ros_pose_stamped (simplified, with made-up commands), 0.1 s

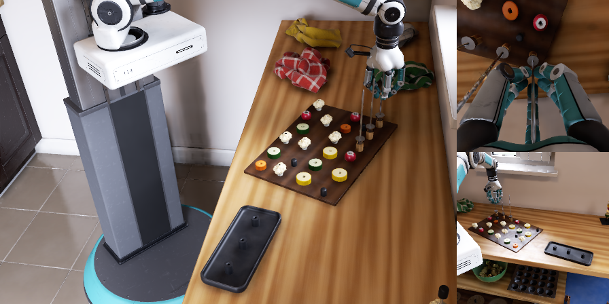R 548 539 947, -1 0 -100, 35 94 -1, 16, tips 0 -16 147, 15 -5 147, 9 13 146, -10 13 146, -15 -5 147. Base. Camera 1431 -606 1797, -67 45 -59, 61 79 -8
pose: {position: {x: 0.5480, y: 0.5385, z: 0.9468}, orientation: {x: -0.176, y: -0.984, z: 0.002, w: 0.003}}
gripper: {position: 0.0160}
thumb: {thumb_x: 0.0000, thumb_y: -0.0162, thumb_z: 0.1469}
index: {index_x: 0.0151, index_y: -0.0052, index_z: 0.1467}
middle: {middle_x: 0.0095, middle_y: 0.0127, middle_z: 0.1463}
ring: {ring_x: -0.0095, ring_y: 0.0127, ring_z: 0.1463}
little: {little_x: -0.0151, little_y: -0.0052, little_z: 0.1467}
base: {forward: 0.0000, left: 0.0000, turn_left: 0.000}

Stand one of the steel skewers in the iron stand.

pose: {position: {x: 0.5483, y: 0.5381, z: 0.9368}, orientation: {x: -0.176, y: -0.984, z: 0.001, w: 0.003}}
gripper: {position: 0.0162}
thumb: {thumb_x: 0.0000, thumb_y: -0.0155, thumb_z: 0.1465}
index: {index_x: 0.0149, index_y: -0.0052, index_z: 0.1470}
middle: {middle_x: 0.0091, middle_y: 0.0125, middle_z: 0.1468}
ring: {ring_x: -0.0091, ring_y: 0.0125, ring_z: 0.1468}
little: {little_x: -0.0149, little_y: -0.0052, little_z: 0.1470}
base: {forward: -0.0001, left: -0.0002, turn_left: 0.000}
